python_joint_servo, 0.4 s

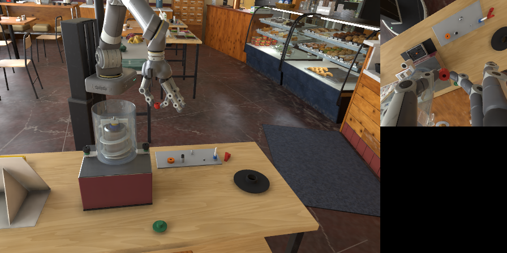R joints 42 26 -4 84 -21 81 -65, 479 -419 355, 2 0 -100, 100 -10 2, 21, tips 0 -22 176, 30 103 173, 0 23 178, -30 108 170. Torso joints 774. Base. Camera 800 -1384 787, -16 87 -47, 97 21 6
arm.servo_j([0.741, 0.451, -0.069, 1.473, -0.359, 1.420, -1.130])
arm.gripper.move(0.021)
arm.move_thumb(0.000, -0.022, 0.176)
arm.move_index(0.030, 0.103, 0.173)
arm.move_middle(0.000, 0.023, 0.178)
arm.move_ring(-0.030, 0.108, 0.170)
torso.move(0.774)
base.move(0.000, 0.000, 0.000)

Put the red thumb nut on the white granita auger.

arm.servo_j([0.852, 0.464, -0.143, 1.303, -0.413, 1.635, -1.215])
arm.gripper.move(0.006)
arm.move_thumb(0.000, -0.015, 0.173)
arm.move_index(0.030, 0.109, 0.169)
arm.move_middle(0.000, 0.012, 0.174)
arm.move_ring(-0.030, 0.109, 0.170)
